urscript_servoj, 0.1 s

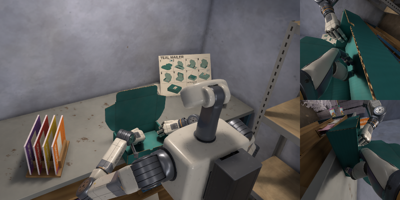R joints 9 44 -18 110 75 -47 -84, 535 -192 870, 68 12 -72, -1 99 15, 3, tips 19 38 122, 26 56 124, 7 56 124, -11 46 59, -22 42 50. L joints 37 26 -54 103 45 -50 -42, 546 -21 859, 54 -10 -83, -1 99 -12, 17, tips 14 -29 124, 24 -56 123, 7 -65 125, -10 -40 66, -22 -39 60. Torso joints 701. Base. Camera -474 625 1923, 69 -49 -54, -53 -84 8
servoj([0.1602, 0.7604, -0.3207, 1.9285, 1.3091, -0.8140, -1.4691]) # right
rq_move(247) # right
set_thumb([0.019, 0.038, 0.122]) # right
set_index([0.026, 0.056, 0.124]) # right
set_middle([0.007, 0.056, 0.124]) # right
set_ring([-0.011, 0.046, 0.059]) # right
set_little([-0.022, 0.042, 0.050]) # right
servoj([0.6408, 0.4453, -0.9489, 1.7984, 0.7880, -0.8651, -0.7351]) # left
rq_move(211) # left
set_thumb([0.014, -0.029, 0.124]) # left
set_index([0.024, -0.056, 0.123]) # left
set_middle([0.007, -0.065, 0.125]) # left
set_ring([-0.010, -0.040, 0.066]) # left
set_little([-0.022, -0.039, 0.060]) # left
set_torso([0.701])
set_base([0.000, 0.000, 0.0000])

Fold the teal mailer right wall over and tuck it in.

servoj([0.1528, 0.7551, -0.3203, 1.9183, 1.3206, -0.8026, -1.4923]) # right
rq_move(255) # right
set_thumb([0.021, 0.072, 0.103]) # right
set_index([0.021, 0.040, 0.116]) # right
set_middle([0.005, 0.040, 0.114]) # right
set_ring([-0.010, 0.044, 0.058]) # right
set_little([-0.021, 0.041, 0.051]) # right
servoj([0.6520, 0.4478, -0.9463, 1.8106, 0.7922, -0.8884, -0.7265]) # left
rq_move(183) # left
set_thumb([0.015, -0.023, 0.124]) # left
set_index([0.026, -0.065, 0.124]) # left
set_middle([0.007, -0.070, 0.125]) # left
set_ring([-0.010, -0.040, 0.065]) # left
set_little([-0.021, -0.039, 0.059]) # left
set_base([0.000, 0.000, -0.0004])
